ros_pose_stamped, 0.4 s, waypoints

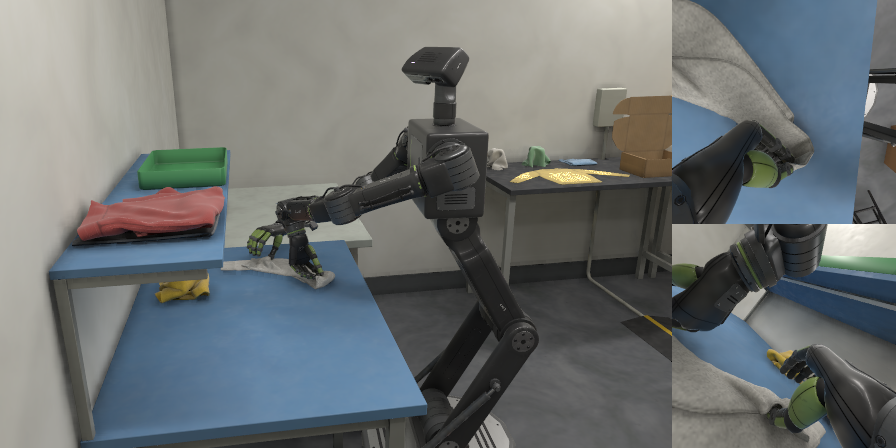R 569 -178 862, 39 54 -75, 44 61 66, 51, tips 15 14 124, 21 80 125, 4 80 125, -12 80 122, -28 83 109. L 388 -25 858, -54 70 -46, -28 36 89, 0, tips 14 -43 124, 23 -54 127, 4 -47 124, -13 -47 121, -28 -49 110. Base. Camera 446 1651 1574, -6 -95 -31, -100 7 -1
right_pose: {position: {x: 0.5691, y: -0.1780, z: 0.8620}, orientation: {x: 0.287, y: 0.890, z: 0.337, w: 0.109}}
right_gripper: {position: 0.0513}
right_thumb: {thumb_x: 0.0152, thumb_y: 0.0139, thumb_z: 0.1243}
right_index: {index_x: 0.0209, index_y: 0.0801, index_z: 0.1250}
right_middle: {middle_x: 0.0039, middle_y: 0.0802, middle_z: 0.1254}
right_ring: {ring_x: -0.0124, ring_y: 0.0803, ring_z: 0.1218}
right_little: {little_x: -0.0279, little_y: 0.0826, little_z: 0.1092}
left_pose: {position: {x: 0.3876, y: -0.0245, z: 0.8580}, orientation: {x: 0.274, y: -0.808, z: -0.493, w: 0.169}}
left_gripper: {position: 0.0000}
left_thumb: {thumb_x: 0.0145, thumb_y: -0.0426, thumb_z: 0.1244}
left_index: {index_x: 0.0227, index_y: -0.0536, index_z: 0.1266}
left_middle: {middle_x: 0.0039, middle_y: -0.0475, middle_z: 0.1243}
left_ring: {ring_x: -0.0126, ring_y: -0.0467, ring_z: 0.1212}
left_little: {little_x: -0.0280, little_y: -0.0486, little_z: 0.1095}
base: {forward: 0.0000, left: 0.0000, turn_left: 0.000}

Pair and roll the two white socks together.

right_pose: {position: {x: 0.5777, y: -0.1657, z: 0.8620}, orientation: {x: 0.287, y: 0.890, z: 0.337, w: 0.110}}
right_gripper: {position: 0.0494}
right_thumb: {thumb_x: 0.0153, thumb_y: 0.0148, thumb_z: 0.1243}
right_index: {index_x: 0.0209, index_y: 0.0791, index_z: 0.1250}
right_ring: {ring_x: -0.0124, ring_y: 0.0793, ring_z: 0.1218}
right_little: {little_x: -0.0279, little_y: 0.0816, little_z: 0.1091}
left_pose: {position: {x: 0.3875, y: -0.0246, z: 0.8580}, orientation: {x: 0.274, y: -0.808, z: -0.493, w: 0.169}}
left_thumb: {thumb_x: 0.0170, thumb_y: -0.0578, thumb_z: 0.1188}
left_index: {index_x: 0.0205, index_y: -0.0416, index_z: 0.1222}
left_middle: {middle_x: 0.0041, middle_y: -0.0460, middle_z: 0.1236}
left_ring: {ring_x: -0.0126, ring_y: -0.0465, ring_z: 0.1212}
left_little: {little_x: -0.0279, little_y: -0.0485, little_z: 0.1095}
